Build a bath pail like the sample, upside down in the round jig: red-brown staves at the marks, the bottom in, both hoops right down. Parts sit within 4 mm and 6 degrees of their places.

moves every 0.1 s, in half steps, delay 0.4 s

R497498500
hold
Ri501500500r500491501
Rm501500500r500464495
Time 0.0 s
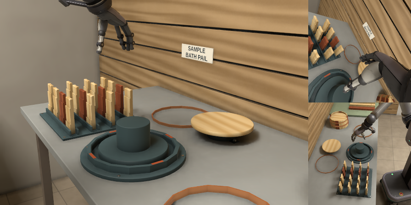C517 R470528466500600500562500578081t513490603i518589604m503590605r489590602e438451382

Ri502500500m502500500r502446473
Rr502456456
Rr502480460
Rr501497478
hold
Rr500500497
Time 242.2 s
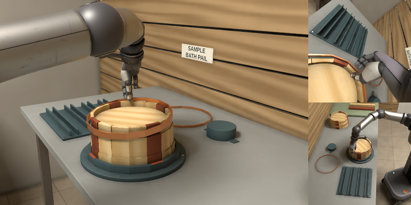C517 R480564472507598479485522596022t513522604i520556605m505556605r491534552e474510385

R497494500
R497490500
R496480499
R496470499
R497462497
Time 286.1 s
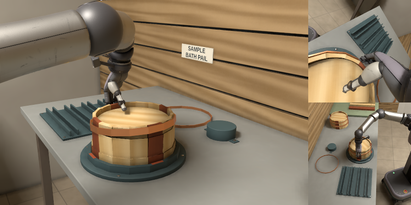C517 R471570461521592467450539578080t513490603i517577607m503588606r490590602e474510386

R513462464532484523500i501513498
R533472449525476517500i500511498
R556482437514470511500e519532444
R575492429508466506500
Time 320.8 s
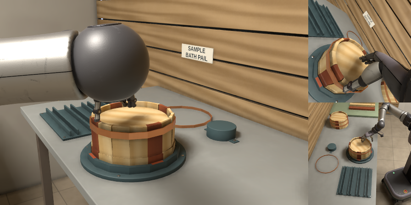C517 R473560431508599510563487577081t513490603i517588605m503590605r490590602e485515339

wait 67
R497514503503492500500
R497526507504484498500
R500524510
R504512514501492498500
R504506514
R504504511
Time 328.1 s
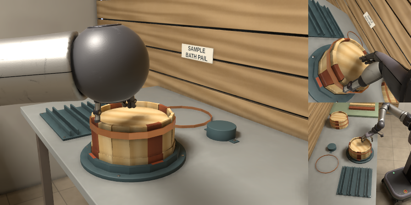C517 R473563432508599511559486579081t513490603i517588605m503590605r490590602e485516338

R501506506
R499506502501500498500
R498510499505500497500
R498512499509500495500t499502501
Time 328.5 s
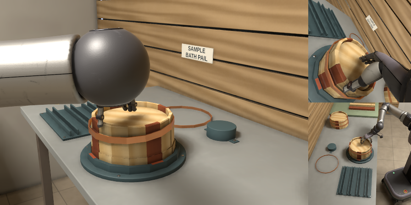C517 R474565434508599512556486581081t513488603i517588605m503590605r490590602e485517339

R497514497512500492500t499503501
R496512499513500490500
R496508499t500504501
R497504500505500497500t500504501
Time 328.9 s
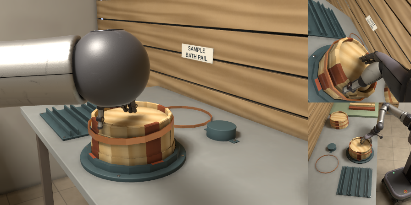C517 R474566434510598514556483581081t513487602i517588605m503590605r490590602e485518339

hold
hold
hold
R500500503
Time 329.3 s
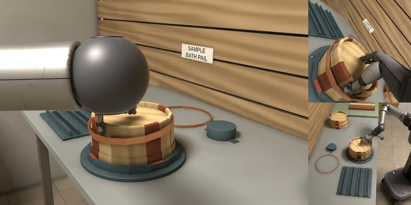C517 R474568433514597520555475580081t512489603i517588605m503590605r490590602e485519337

Rt500503500
hold
Rt500504501
Rt500504501
Rt500505501
Rt500505501
Rt500504501
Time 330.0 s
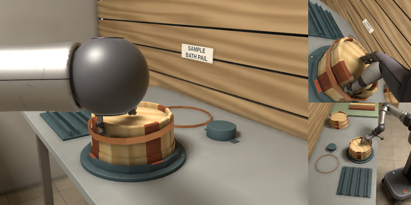C517 R474568433514597520555475580081t513490603i517588605m503590605r490590602e485519337

Rt500503500
hold
hold
hold
Rt499504501
hold
hold
hold
Rt499504501
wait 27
Rt498503500
hold
hold
Rt499504501
hold
hold
Rt499504501
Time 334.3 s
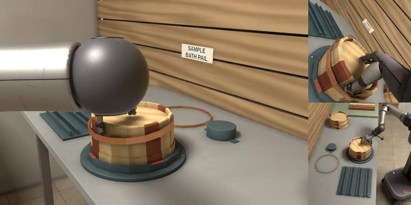C517 R474568433514597520555475580081t513491603i517588605m503590605r490590602e485519337

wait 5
Rt499503500
hold
hold
Rt499504501
hold
hold
hold
hold
Rt500504501
hold
hold
Rt499503500
hold
Rt499503501
R500498500496500502500t500504501
R497494497489500507500
R492490494487504510500
R487492494489510507500t499503500
R483496496496518502500t499500500
R480500502501528498500t500496500
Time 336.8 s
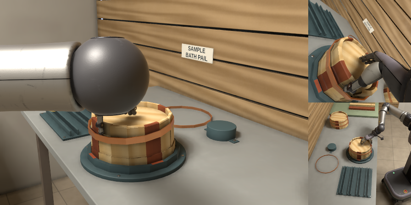C517 R474568433513598518556478580081t513492603i517588605m503590605r490590602e485519337

R479502507505534497500
R478502511505538494500t500497500e504498565
R478502511505540494500
R478502511505540494500t500499500
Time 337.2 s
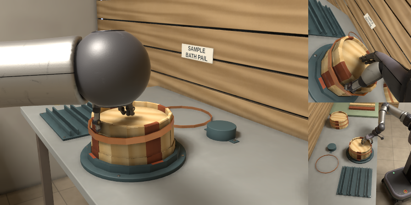C517 R472567432511598513564483575081t512493603i517588605m503590605r490590602e486517341

R483502509505534494500
R488500506502522494500
hold
hold
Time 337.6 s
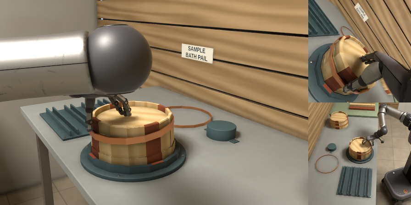C517 R468568434517598513579478557081t512490603i517588605m503590605r490590602e486516354

hold
hold
hold
hold
